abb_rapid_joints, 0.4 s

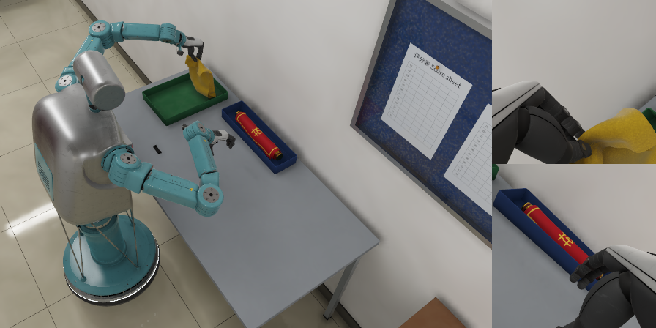R joints 80 51 -67 129 40 -89 70, 525 -188 893, 11 0 -99, 99 0 11, 69, tips 15 5 124, 21 89 126, 4 89 126. L joints 118 46 -97 86 66 -60 50, 695 265 993, 17 1 -98, -98 -2 -17, 0, tips 14 -33 125, 19 -48 125, 3 -46 125. Torso joints 194. Base. Camera -172 -1247 2324, 40 50 -77, 82 -57 5
T_ROB_R: MoveAbsJ [80.1,50.9,-66.5,129.5,40.5,-89.3,70.0], vmax, fine, tool0;
T_ROB_R: g_MoveTo 69.0;
T_ROB_R: Set_thumb [14.7,4.6,124.4];
T_ROB_R: Set_index [21.3,88.6,125.8];
T_ROB_R: Set_middle [4.4,88.7,125.6];
T_ROB_L: MoveAbsJ [118.0,45.6,-97.5,86.5,65.6,-59.8,49.9], vmax, fine, tool0;
T_ROB_L: g_MoveTo 0.0;
T_ROB_L: Set_thumb [14.3,-32.8,124.8];
T_ROB_L: Set_index [18.9,-48.4,124.8];
T_ROB_L: Set_middle [2.6,-46.4,125.0];
Set_torso [194.0];
Set_base [0.0,0.0,0.0];

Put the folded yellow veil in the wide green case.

T_ROB_R: MoveAbsJ [80.0,50.9,-66.6,129.5,40.4,-89.2,70.0], vmax, fine, tool0;
T_ROB_R: g_MoveTo 69.3;
T_ROB_R: Set_thumb [14.8,4.5,124.4];
T_ROB_R: Set_index [21.3,88.8,125.8];
T_ROB_R: Set_middle [4.4,88.9,125.6];
T_ROB_L: MoveAbsJ [113.5,54.0,-98.9,103.5,60.3,-62.8,59.4], vmax, fine, tool0;
T_ROB_L: Set_thumb [16.9,-55.4,116.9];
T_ROB_L: Set_index [19.1,-35.8,119.1];
T_ROB_L: Set_middle [4.9,-40.3,121.5];
Set_base [-0.1,-0.2,0.0];
